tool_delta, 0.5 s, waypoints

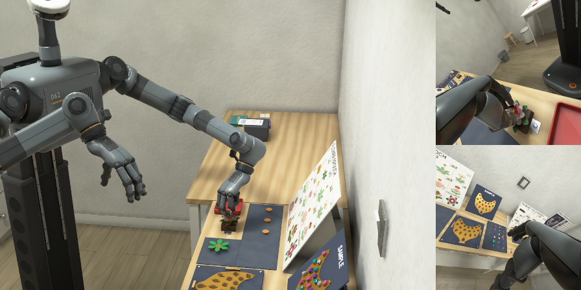R -250 611 1216, 0 100 0, 84 0 -55, 96, tips 17 -13 122, 29 106 123, 6 107 125, -18 107 121. L 22 903 1619, 1 100 1, 69 -1 72, 19, tips 17 -29 124, 25 -65 125, 6 -64 125, -13 -40 66. Base. Camera 967, -1 38 92, 100 2 0

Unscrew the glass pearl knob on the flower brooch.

R499500500500500500500 L498500500502500564501t500500500i500500500m500500500r500500500 B500500500
